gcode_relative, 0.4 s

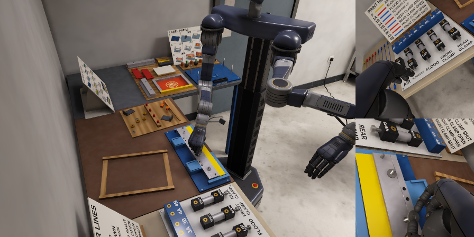R 476 47 59, 0 0 -100, 93 36 0, 7, tips 18 31 106, 18 62 108, 6 44 63, -10 42 56, -22 41 51. L 401 560 273, 0 0 -100, -92 38 0, 96, tips 15 12 123, 21 -106 124, 4 -106 125, -13 -107 122, -28 -104 102. Base. Camera 1257 632 1014, -58 -55 -60, -68 73 -1

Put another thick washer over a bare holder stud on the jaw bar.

T1 G91 G1 X-1.6 Y0.5 Z-6.3 A0.0 B0.0 C0.0 S0.0
